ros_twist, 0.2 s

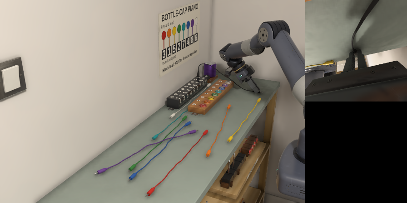R 382 -401 837, -65 -6 -76, 9 -100 0, 11. Base. Camera 30 1211 1467, 46 -80 -40, -87 -49 -2

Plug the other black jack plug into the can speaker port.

twist: {linear: {x: 0.047, y: -0.020, z: 0.129}, angular: {x: 0.00, y: -0.45, z: -0.05}}
gripper: {position: 0.000}
cmd_vel: {linear: {x: 0.000, y: 0.000}, angular: {z: 0.00}}
